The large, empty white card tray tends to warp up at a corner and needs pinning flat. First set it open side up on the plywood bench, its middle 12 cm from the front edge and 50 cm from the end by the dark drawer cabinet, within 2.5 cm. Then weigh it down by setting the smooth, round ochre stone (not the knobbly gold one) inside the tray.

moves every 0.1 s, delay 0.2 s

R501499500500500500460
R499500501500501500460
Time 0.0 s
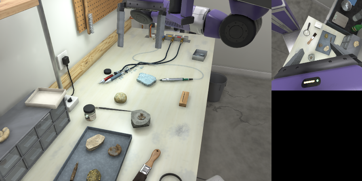C536 R502572403492593465407481469110e509566488

R496502503499504500460
R489506505499508500460e507501511
R482510508498512500460e512500518
R477512511498515500460e518495526
R474514513498517500500e522489529
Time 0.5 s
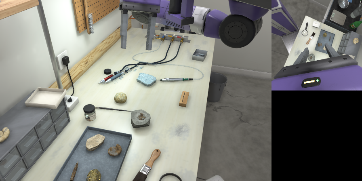C536 R498574404490593465404481477058e511567491

R472515514497518500500e523488527
R472515514497519500500e517495519
R473515514497519500500e510505511
R473515513497518500500e507509508
R472515513497518500500e505511506
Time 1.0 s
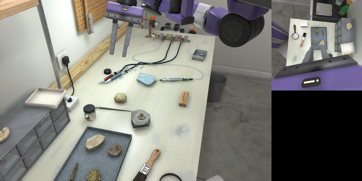C536 R482583412479592466402482511028e521563504

R472515513497518500500
R473515514498518500500
R473515514498518500500
R473514514497518500500
R473515514497519500500
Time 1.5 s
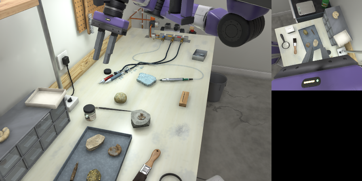C536 R465593420468590471414484548028e523569507

R473515514498519500500
R473515514498518500500
R473515514498518500500
R473515514498518500500
R473514514497518500500
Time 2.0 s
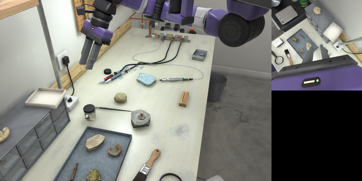C536 R451602427460589478433488573028e523572507

R473515515497518500500e495511494
R474515515498518500500e493511491
R474515514498518500500e493509491
R474515514498519500500
R474515514498519500500
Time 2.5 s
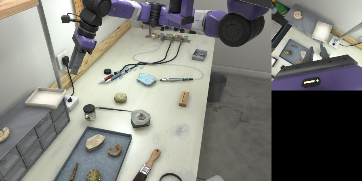C536 R435611435456589488462493592028e520577503

R474514514498518500500
R474515515497518500500
R475514514497517501500
R477513513498516501500
R483509510499513500500
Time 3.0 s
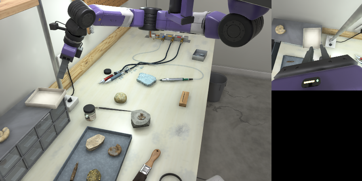C536 R420620444455589500496498600028e515580497

R489505506499508500500
R495502504500504501500
hold
hold
R501497500500500500500
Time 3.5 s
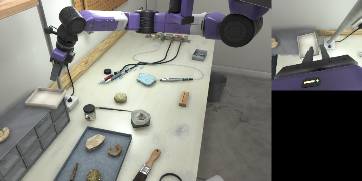C536 R413625448455589506513500599028e512581491

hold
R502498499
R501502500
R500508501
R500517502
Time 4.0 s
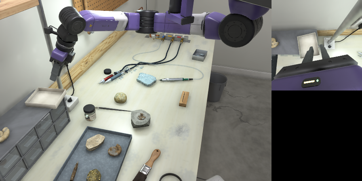C536 R413625447455589506513500599028e512581491

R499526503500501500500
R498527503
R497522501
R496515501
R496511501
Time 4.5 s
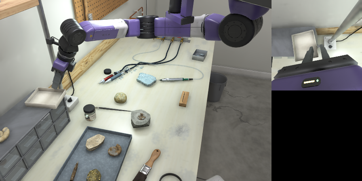C536 R411637449456589506514500599028e512587491

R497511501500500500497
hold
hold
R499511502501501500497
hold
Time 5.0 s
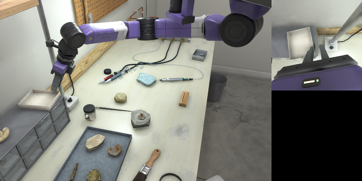C536 R410639448455589505513501599026e512589490

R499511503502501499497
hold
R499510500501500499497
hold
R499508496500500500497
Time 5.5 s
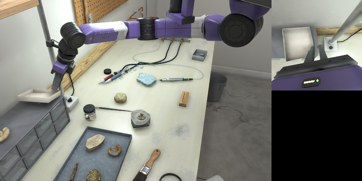C536 R410639450455589506514501599015e512589490

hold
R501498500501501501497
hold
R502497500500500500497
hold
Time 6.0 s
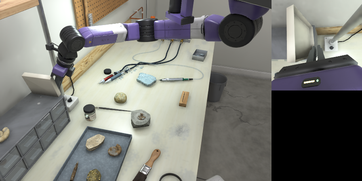C536 R409642449455589506514500599008e512590489

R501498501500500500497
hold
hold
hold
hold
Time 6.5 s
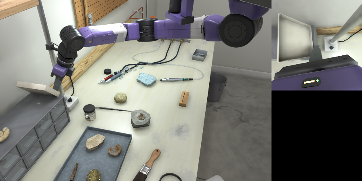C536 R409642449455589506514500599000e512590489

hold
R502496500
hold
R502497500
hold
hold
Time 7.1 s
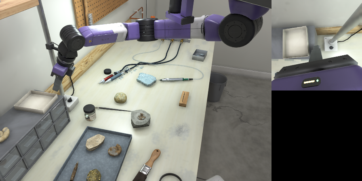C536 R409641449455589506514500599000e512589490

R501493500500501501528
R501486499500501502500
R501478497501502503500
R501476493501504504500
R501483485501505506500
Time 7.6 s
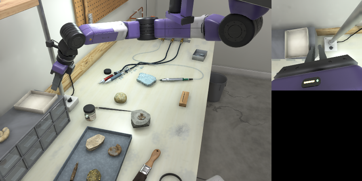C536 R409638449454588507515500599026e512588490

R500494478501506507500
R499504482501505505500
R498511490501503503500
R497514497
R497515499
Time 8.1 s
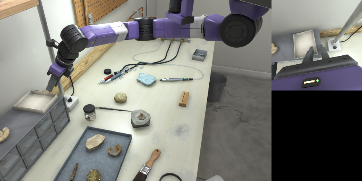C536 R408635441446583514525500597028e510588486

R498513501
R498510501
R499504500
hold
hold
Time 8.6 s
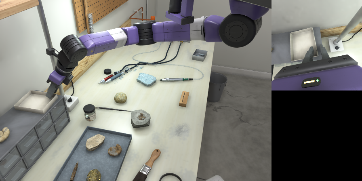C536 R406642441446583514525500597028e510591485

R502499501500500500497
hold
R501498500500500500497
hold
R501498500500500501497
hold
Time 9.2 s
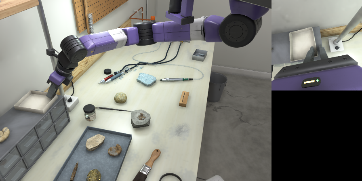C536 R406642441446583514525500597022e510592485

R502498500500500500497
hold
R501498500500500500497
hold
R501498500500500500497
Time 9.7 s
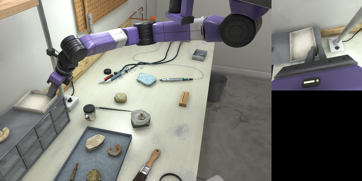C536 R407642441446583514525500597013e510592485

hold
R502498500500500500497
hold
R501499500500500500497
hold
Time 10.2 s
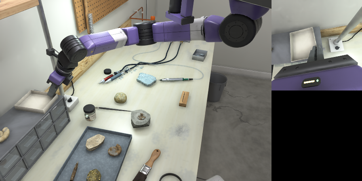C536 R406642441446583514525500597005e510592485

hold
hold
R501497500
R501491500500500500507e501497500
R501483500e501489500
R502477500e500481500
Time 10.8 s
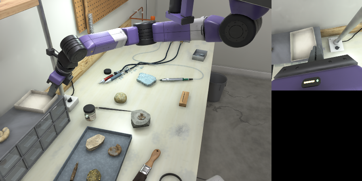C536 R406640441446583514525500597002e510591485

R502474500e500478501
R501476500e500479501
R501480500e500482500
R501481500e501483500
R501479500e501481500
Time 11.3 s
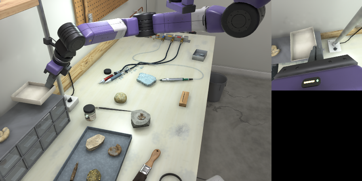C536 R406630441446583514525500597002e510582485

R501476500e500478501
R502479499e500481501
R502483500e501485500
R501482500e501483500
R501483500e501482500
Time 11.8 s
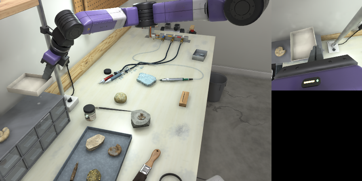C536 R407619441446583514525500597002e510571485

R501489500e501488500
hold
R502498500
hold
hold
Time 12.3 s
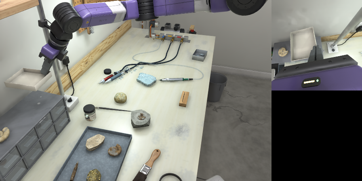C536 R406614441446583514525500597002e510565484

hold
R507500500500498501500
R515504500500496501500
R528509499500493500500
R538513499500490500500
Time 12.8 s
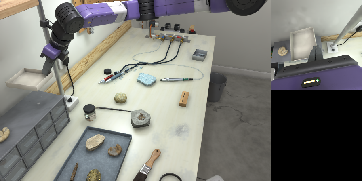C536 R408615441445583513523500597002e511565486

R545516500500487500500
R549518500500486499500
R551519499500486499500
R551519499500486499500
R551519499500486499500
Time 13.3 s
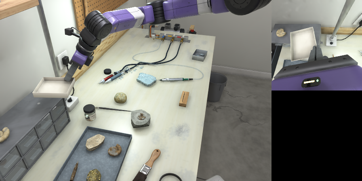C536 R433625440443582500499500600002e529576504

R551519499499486500500
R551519499500485500500
R551520499500485499500e542505521
R551520499500486499500e542503519
R551519500500486499500e543501518
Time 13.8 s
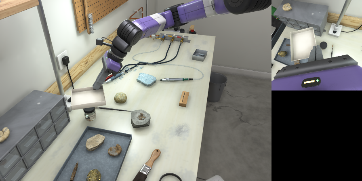C536 R458635440445582486474499597002e547583514

R551519499500486499500e542498517
R551519500500486500500e541493515
R551519500500486500500
R551519499500486499500
R551519499500486499500
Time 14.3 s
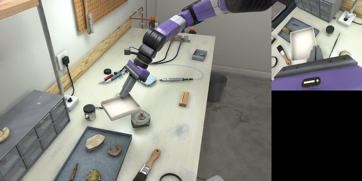C536 R486646440450582472450499587002e571583524

R551519500500486499500
R551519500500486499500
R550520501500486499500e535489504
R548520500500486500500e542500498
R543521499500488500500e540505494
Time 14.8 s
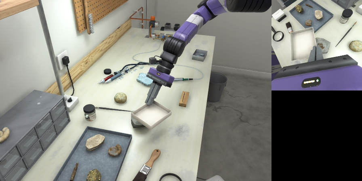C536 R514657440460583461429499571002e592576529

R531520499500491499500e527505495
R519519500500494499500e515506495
R511519500e511510494
R507518499500498500500e507511494
R503518500
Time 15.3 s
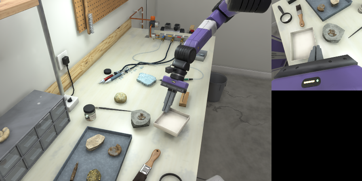C536 R531669440467583454418500557002e609578526

R502518501
R501515499
R500512499500500500526e502509495
R500506500e503506496
hold
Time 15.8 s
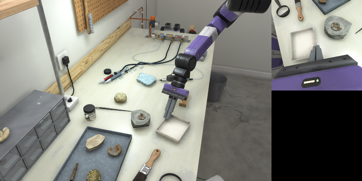C536 R533679440468583453417500556002e611584523

hold
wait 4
R499500500
hold
hold
hold
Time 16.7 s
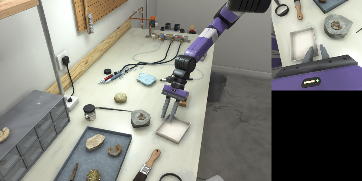C536 R533680440468583453417500556028e611585522

R500492499
R500484500
R498474501500502500500
R495468502500505499540
R490473505500510499540
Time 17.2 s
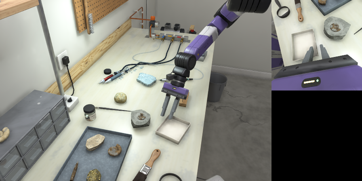C536 R532675440468583454418500557028e612584523

R485482508500515499540
R482489510500517498540
R481494511500518498523
R480498512500519499500
R481499512501519499500
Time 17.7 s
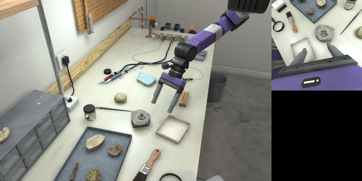C536 R525665444460584462434502575089e619587519

R481499512501519498500
R481499511500519498500
R482500512500519499500
R482500512501519499500
R482500512501518498500
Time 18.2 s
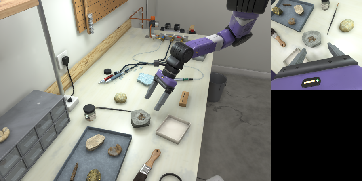C536 R514665451452585479465504594089e622602507

R482499512500518498500
R482499512500519498500
R483499511501518499500
R487500509501515499500e484514488
R492501507500511499500e478493517
